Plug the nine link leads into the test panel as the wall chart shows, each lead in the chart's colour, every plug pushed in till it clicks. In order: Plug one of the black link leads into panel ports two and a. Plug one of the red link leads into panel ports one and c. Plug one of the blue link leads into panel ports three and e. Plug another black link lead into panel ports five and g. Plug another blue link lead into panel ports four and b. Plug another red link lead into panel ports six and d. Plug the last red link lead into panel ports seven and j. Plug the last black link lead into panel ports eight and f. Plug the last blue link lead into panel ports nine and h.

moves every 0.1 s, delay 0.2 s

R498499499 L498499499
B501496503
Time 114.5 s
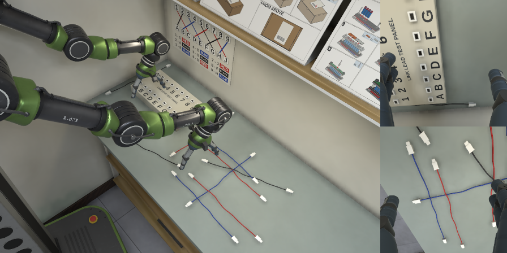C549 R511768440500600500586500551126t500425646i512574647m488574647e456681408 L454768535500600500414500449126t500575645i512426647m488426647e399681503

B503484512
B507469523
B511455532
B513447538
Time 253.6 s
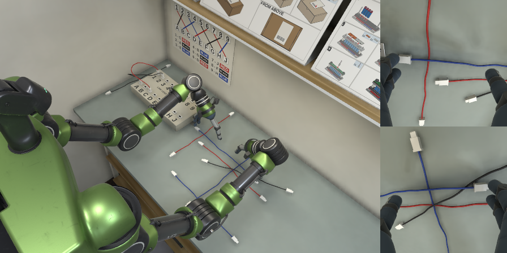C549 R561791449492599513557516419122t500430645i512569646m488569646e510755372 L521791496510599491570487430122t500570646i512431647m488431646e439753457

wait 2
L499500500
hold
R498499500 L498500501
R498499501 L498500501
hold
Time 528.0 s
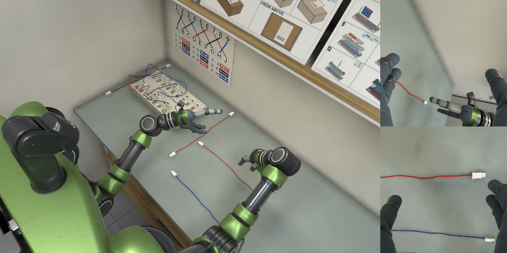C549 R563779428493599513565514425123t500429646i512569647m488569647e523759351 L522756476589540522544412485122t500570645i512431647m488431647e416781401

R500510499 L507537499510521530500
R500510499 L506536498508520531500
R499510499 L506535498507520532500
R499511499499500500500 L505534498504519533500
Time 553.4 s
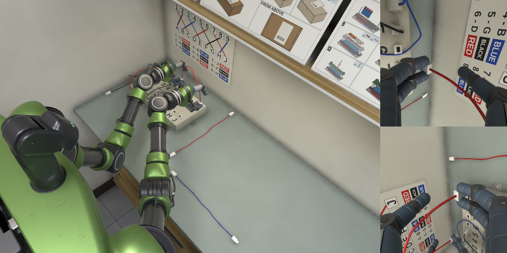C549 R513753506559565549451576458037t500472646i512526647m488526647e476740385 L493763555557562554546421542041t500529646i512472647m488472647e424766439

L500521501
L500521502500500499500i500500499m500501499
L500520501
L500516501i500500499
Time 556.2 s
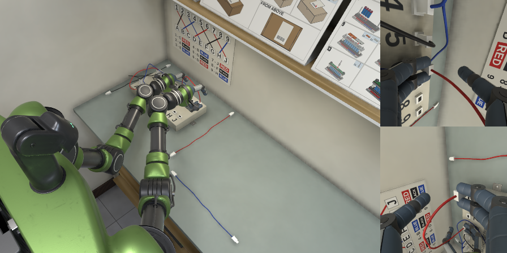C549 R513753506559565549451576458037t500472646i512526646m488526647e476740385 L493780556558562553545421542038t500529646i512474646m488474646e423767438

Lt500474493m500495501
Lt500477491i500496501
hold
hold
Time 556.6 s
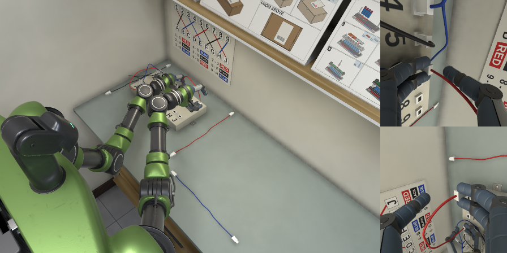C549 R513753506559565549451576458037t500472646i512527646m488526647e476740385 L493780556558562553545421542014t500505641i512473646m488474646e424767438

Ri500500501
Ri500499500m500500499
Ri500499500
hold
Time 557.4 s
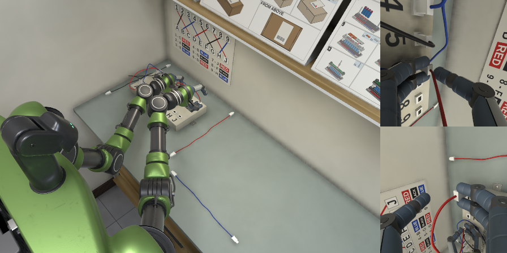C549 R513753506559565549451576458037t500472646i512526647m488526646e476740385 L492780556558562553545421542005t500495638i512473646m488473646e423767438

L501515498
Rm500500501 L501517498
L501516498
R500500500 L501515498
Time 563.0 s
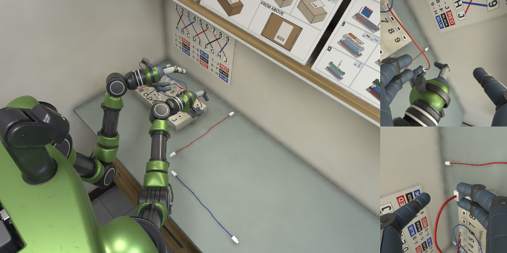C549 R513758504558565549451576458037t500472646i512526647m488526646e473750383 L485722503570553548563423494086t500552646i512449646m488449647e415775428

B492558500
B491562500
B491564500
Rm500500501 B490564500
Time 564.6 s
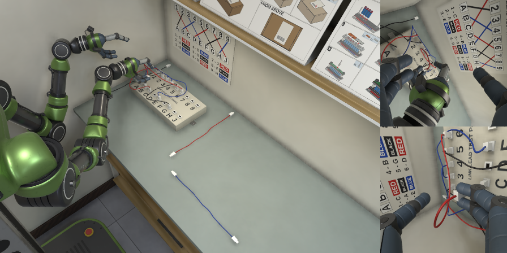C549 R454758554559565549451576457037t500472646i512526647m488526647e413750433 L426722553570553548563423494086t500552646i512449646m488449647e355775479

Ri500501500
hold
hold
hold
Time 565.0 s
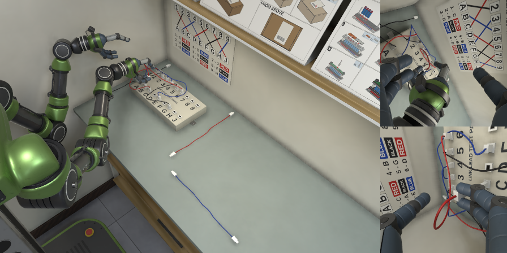C549 R454758554559565549451576457037t500472646i512526647m488526646e413750433 L427722553570553548563423494086t500552646i512449646m488449647e355775479

hold
R503503501500501499500
R506508505500502498500i500499500
R508515508m500500501
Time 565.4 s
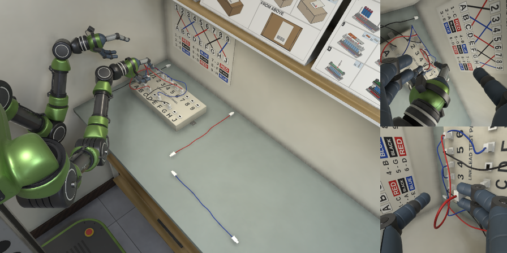C549 R454758554559565549451576457037t500472646i512527647m488526646e413750434 L426722553570553548563423494086t500552646i512449646m488449647e355775479

R509519509
R509524507
R508527505500500500500
R506527503
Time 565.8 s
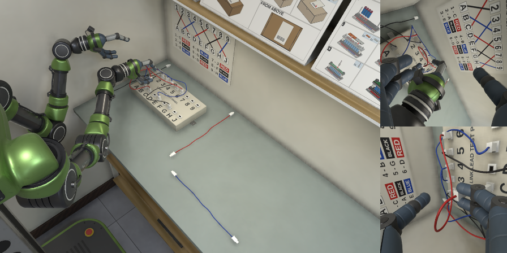C549 R457764557561564547452577458037t500472646i512526647m488526647e413747436 L426722553570553548563423494086t500552646i512449646m488449647e355775479

R505526501
R503522499
R502517498
R502512495
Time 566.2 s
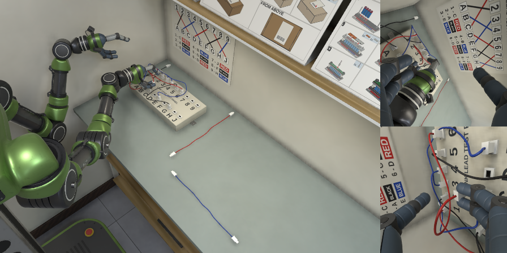C549 R459773558561564547452577458037t500472646i512526647m488526647e414745438 L426722553570553548563423494086t500552646i512449646m488449647e355775479

R503508491m500500499
R504505488
R503503486
R502502487
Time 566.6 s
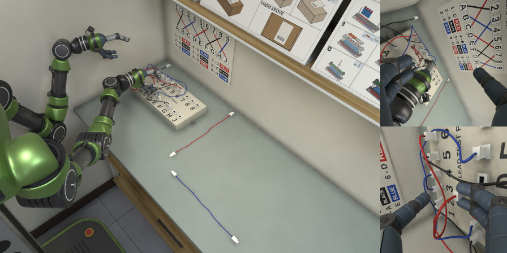C549 R460777557561564547452577458037t500472646i512526647m488526647e415746437 L426722553570553548563423494086t500552646i512449646m488449647e355775479

R500502488
R498501490
R497501492i500501500
hold
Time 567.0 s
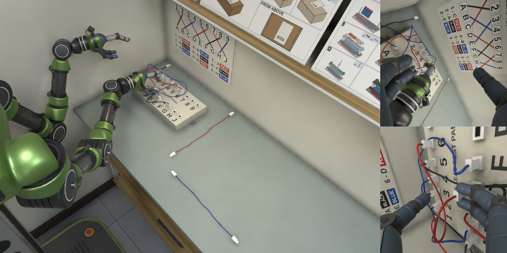C549 R460778553561564548452577458037t500472646i512526647m488526646e415751433 L426722553570553548563423494086t500552646i512449646m488449647e355775479

R498499497m500501501
hold
hold
hold
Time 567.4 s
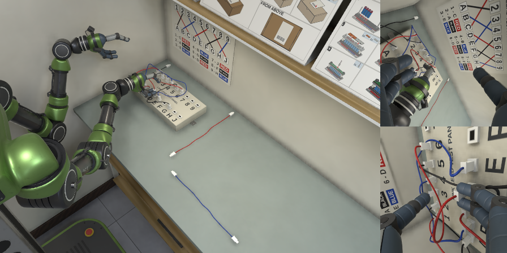C549 R460778552561564547452577458037t500472646i512527647m488527647e415752431 L426722553570553548563423494086t500552646i512449646m488449647e355775479

R500499499
R499500499i500499500m500499500
hold
R499500499
R500500499
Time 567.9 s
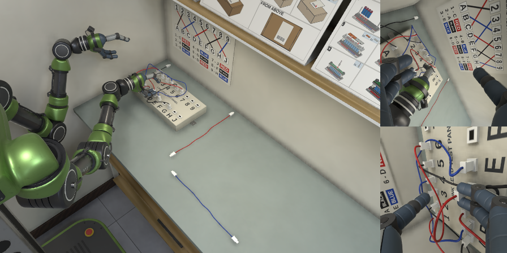C549 R460778552561564547452577458037t500472646i512527647m488527647e415752432 L426722553570553548563423494086t500552646i512449646m488449647e355775479

R500501499
R500502499
R500504498
R500504498m500500499
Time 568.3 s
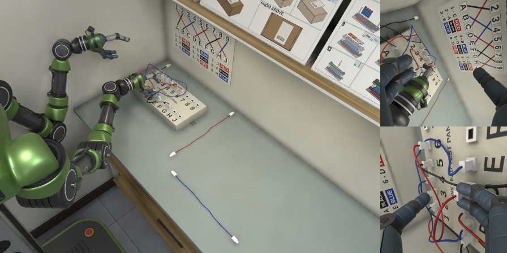C549 R459779552561564547452577458037t500472646i512526647m488526647e415752432 L426722553570553548563423494086t500552646i512449646m488449647e355775479

R500504498
R500503498
Ri500501500
R500501499
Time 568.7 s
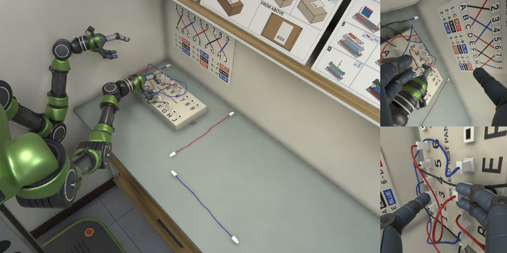C549 R459780552561564547452577458036t500472646i512525646m488525646e415752432 L426722553570553548563423494086t500552646i512449646m488449647e355775479

Ri500502500m500502501
Ri500503500m500503501
hold
Rt500510500
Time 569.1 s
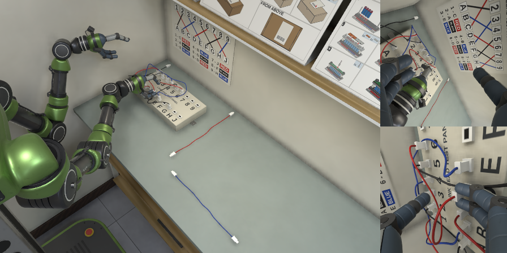C549 R459781552561564547452577458035t500472646i512524646m488524646e415752432 L426722553570553548563423494086t500552646i512449646m488449647e355775479

Rt500522497i500503501
Rt500524495
Rt500524492
Rt500516494
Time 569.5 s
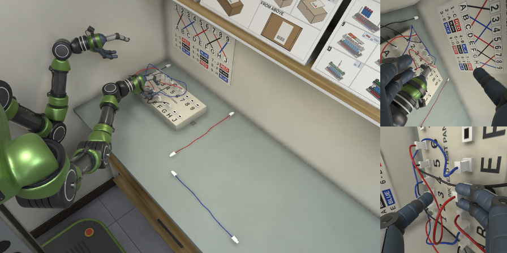C549 R459781552561564547452577458027t500480646i512525646m488525646e415752432 L426722553570553548563423494086t500552646i512449646m488449647e355775479

hold
hold
Ri500501501
hold
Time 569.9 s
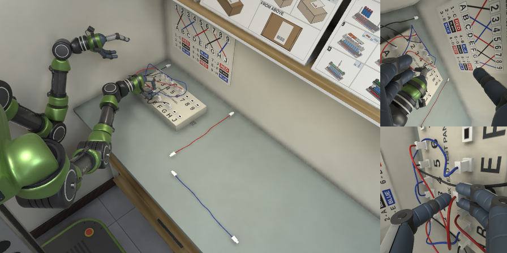C549 R459781552561564547452577458005t500503639i512525646m488526646e415752432 L426722553570553548563423494086t500552646i512449646m488449647e355775479

hold
R501504498
R501507497
R501511497
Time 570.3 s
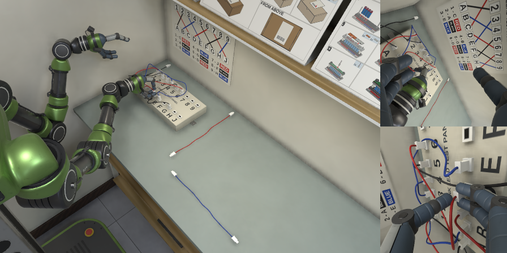C549 R459781552561564547452577458005t500504639i512525646m488526646e415752432 L426722553570553548563423494086t500552646i512449646m488449647e355775479

R501513497
R502514498
R502515498
R502513498
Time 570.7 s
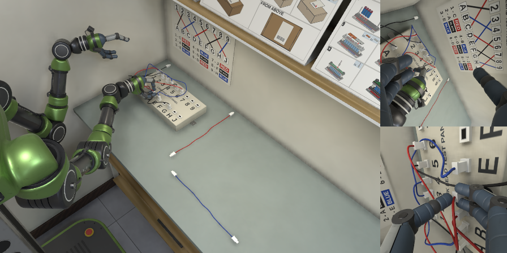C549 R459782552561564548452577458003t500504639i512523646m488524646e415752432 L426722552570553548563423494086t500552646i512449646m488449647e355775479

hold
hold
hold
R502503498t500483505i500499501m500499502
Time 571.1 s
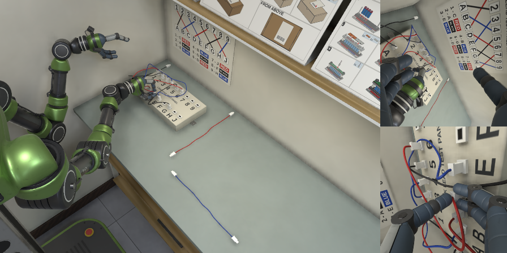C549 R459783552561564548452577459001t500503639i512521645m488521645e415752432 L426722552570553548563423494086t500552646i512449646m488449647e355775479

R502498498t500459506i500509501m500509502
R501496498t500450504i500520501m500520502
R501495497t500456501i500534501m500535501
R499497495t500475500i500541499m500542499
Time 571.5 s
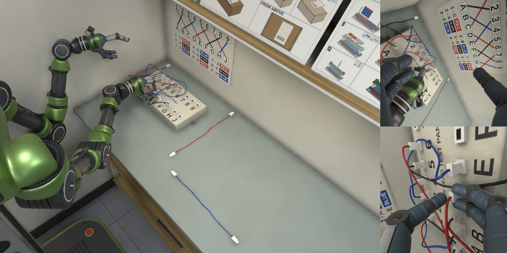C549 R459784552560564548452577458014t500489643i512520645m488519645e415752432 L426722553570553548563423494086t500552646i512449646m488449647e355775479

R497497494t500491500i500534497m500538496
R496501494t500499501i500523497m500534495
R496502494i500521497m500521497
R496500494i500518497m500517497
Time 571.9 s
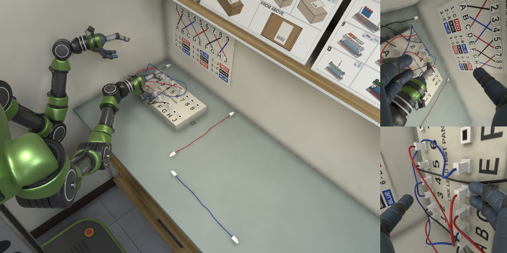C549 R459781552561563548452577459083t500447645i512546647m488548647e415753431 L426722553570553548563423494086t500552646i512449646m488449647e355775479

R496496494
R496489494
R496482495i500515498m500512498
R497476496i500510499m500507499
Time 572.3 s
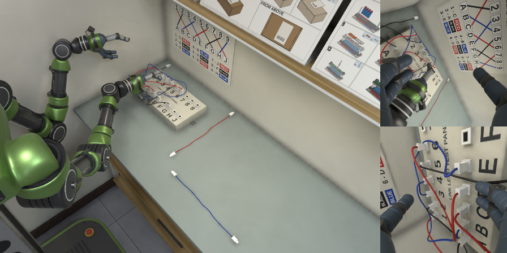C549 R458779551561563548452577458089t500448646i512553646m488555645e414754430 L427723553570553548563423494086t500552646i512449646m488449647e355775479

R499473497i500494502m500495502
R500480498i500487503m500487503
R500488498i500486502m500486503
Rm500490501
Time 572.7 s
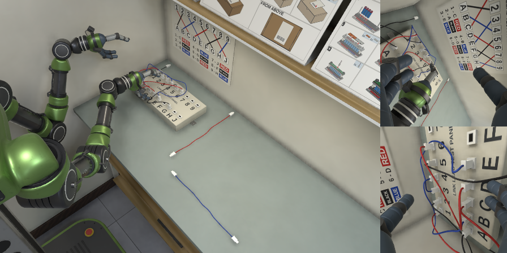C549 R457773550561564548452577458100t500448646i512566644m488565644e414755429 L426722553570553548563423494086t500552646i512449646m488449647e355775479

Ri500495500
hold
Rm500499500
R500494497503499500500t500491500i500508500m500508500
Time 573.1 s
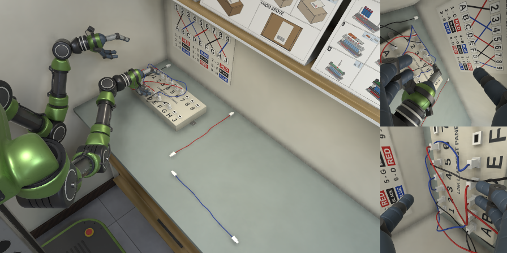C549 R457770550561564547452577458087t500448646i512552646m488552646e414755429 L426722553570553548563423494086t500552646i512449646m488449647e355775479

R499485492509497500500t500483500i500517500m500517500
R498473485516493499500t500483500i500517500
R497461478524489499500m500511500
R497452470528484498500
R498449464530480496500
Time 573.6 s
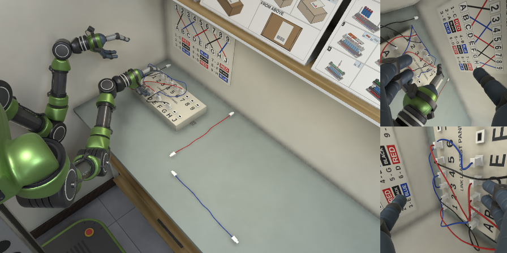C549 R457767548559560554453580463114t500434646i512565647m488565647e414758426 L426722553570553548563423494086t500552646i512449646m488449647e355775479

R499450460526477493500
R500454457521475489500
R500459456514474486500
R500466455508475482500
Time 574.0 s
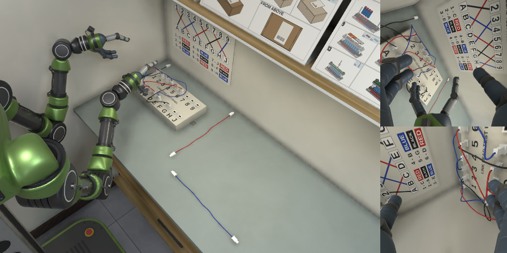C549 R456751539547537580461590481123t500429646i512569646m488569647e416771408 L426722553570553548563423494086t500552646i512449646m488449647e355775479

R501472454505476480500
R502477453502478478500
R503481453500479477500
R503485452498481477500
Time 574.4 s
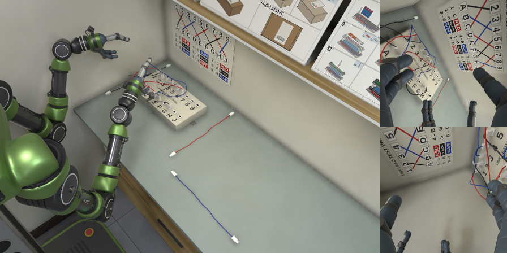C549 R456739526527520594483597484123t500429646i512569646m488569647e420778392 L426722553570553548563423494086t500552646i512449646m488449647e355775480

R503489452496482477500
R503493451494483476500
R504496452491483475500
R505499452488485475500
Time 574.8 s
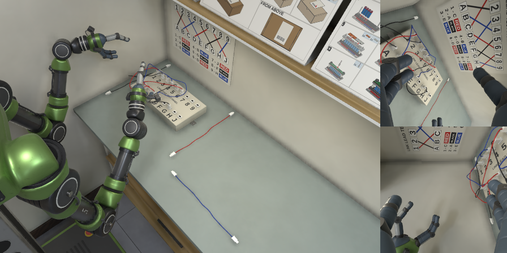C549 R457734511511517598512598482123t500429646i512569646m488569647e422780382 L426722553570553548563423494086t500552646i512449646m488449647e355775480

R505501452484486475500
R506504453480489475500
R507506454475492475500
R509507455472496477500
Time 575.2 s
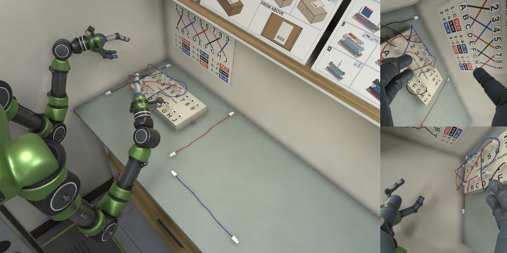C549 R458733495499526596542588476123t500429646i512569646m488569647e424781378 L426722553570553548563423494086t500552646i512449646m488449647e355775479

R512507456469500480500
R515506457467504483500
R519505457467508486500
R522503457467513489500
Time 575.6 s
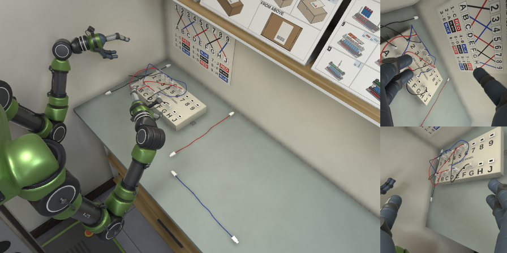C549 R461736480504552585565564458123t500429646i512569646m488569647e430779381 L426722553570553548563423494086t500552646i512449646m488449647e355775479

R523499459471516493500
R521495463476517496500
R516494472484514498500
R509495483491509499500
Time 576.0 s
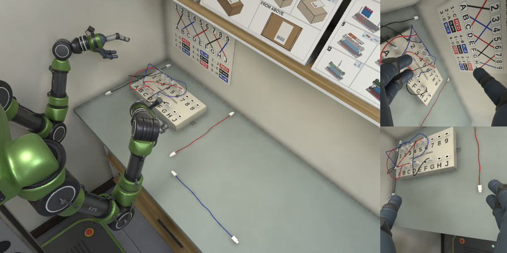C549 R468738466522577560565534432123t500429646i512569646m488569647e438775389 L427722553570553548563423494086t500552646i512449646m488449647e355775479

R504498492
hold
hold
hold
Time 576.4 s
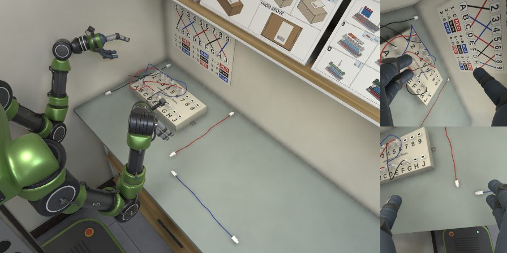C549 R473736459530584545556523421123t500429646i512569646m488569647e442772394 L427722553570553548563423494086t500552646i512449646m488449647e355775479

hold
hold
R499500500
hold
R499500500
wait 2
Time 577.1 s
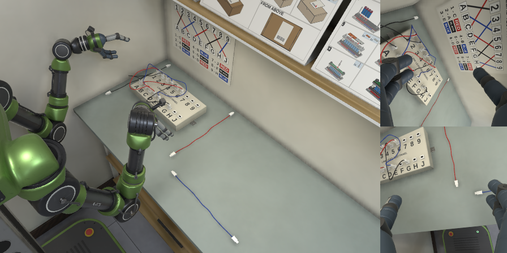C549 R473737459530584545556523420123t500429646i512569646m488569647e442772394 L426722553570553548563423494086t500552646i512449646m488449647e355775479

B500498500
B499492500
B498482500
B497471500
B496462500
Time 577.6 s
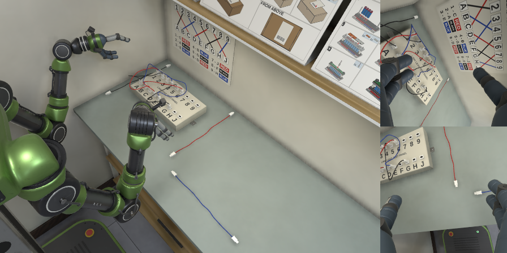C549 R473737459530584545556522420123t500429646i512569646m488569647e443772393 L427723552570553548563423494086t500552646i512449646m488449647e356775479

B494454500
B493447500
B493441500
B493436500
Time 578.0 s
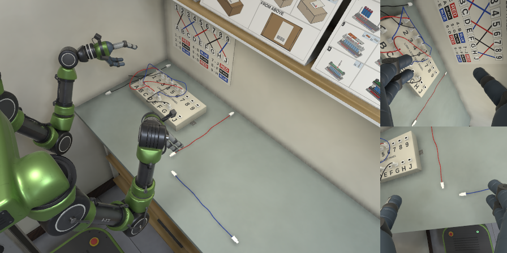C549 R484737444530584545556523420123t500429646i512569646m488569647e451772381 L437722537570553548563423494086t500552646i512449646m488449647e364775466

B492432499
B492429499
B492428499
B492429500
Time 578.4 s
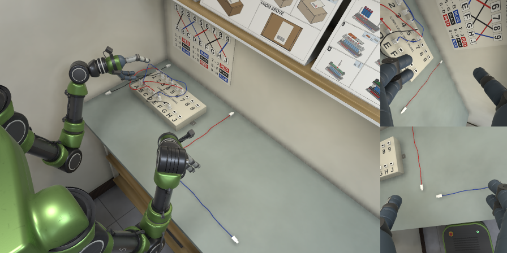C549 R499737422530584545556522420123t500429646i512569646m488569647e466772359 L453723515570553548563423494086t500552646i512449646m488449647e379775445

B491430500
B492433500
B493437500
B493443500
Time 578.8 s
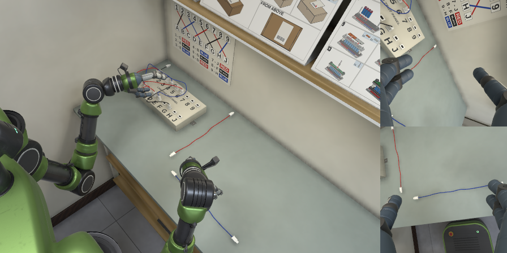C549 R516737397530584545556523420123t500429646i512569646m488569647e483772335 L470722490570553548563423494086t500552646i512449646m488449647e396775420

B494450499
B495458499
B496466500
B497475500
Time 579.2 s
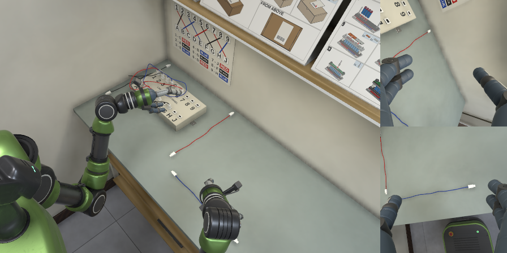C549 R530737377530584545556523420123t500429646i512569646m488569647e497772315 L484722471570553548563423494086t500552646i512449646m488449647e410775400

B498484500
hold
hold
hold
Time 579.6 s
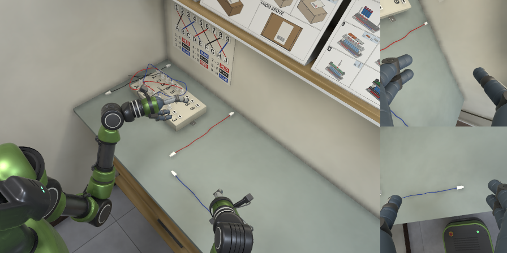C549 R535737369530584545556523420123t500429646i512569646m488569647e504772305 L489722463570553548563423494086t500552646i512449646m488449647e417775391

hold
hold
hold
hold
